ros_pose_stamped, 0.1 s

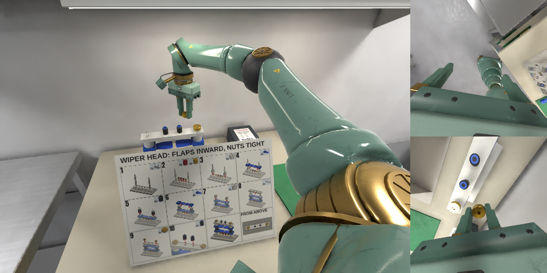R 565 -476 237, 0 1 -100, 100 9 0, 29. L 425 304 401, 0 0 -100, 0 -100 0, 110. Base. Head -49 35. Camera 106 -66 567, 54 -61 -58, -75 -66 0
right_pose: {position: {x: 0.5651, y: -0.4762, z: 0.2374}, orientation: {x: -0.675, y: -0.738, z: -0.005, w: 0.004}}
right_gripper: {position: 0.0289}
left_pose: {position: {x: 0.4248, y: 0.3038, z: 0.4014}, orientation: {x: 1.000, y: 0.000, z: 0.000, w: 0.001}}
left_gripper: {position: 0.1100}
base: {forward: 0.0000, left: 0.0000, turn_left: 0.000}
head: {pan: -0.850, tilt: 0.619}

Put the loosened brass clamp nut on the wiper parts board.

right_pose: {position: {x: 0.5364, y: -0.5309, z: 0.2252}, orientation: {x: -0.799, y: -0.601, z: -0.001, w: 0.003}}
right_gripper: {position: 0.0000}
left_pose: {position: {x: 0.4246, y: 0.3038, z: 0.4015}, orientation: {x: 1.000, y: 0.000, z: 0.000, w: 0.000}}
head: {pan: -0.848, tilt: 0.620}
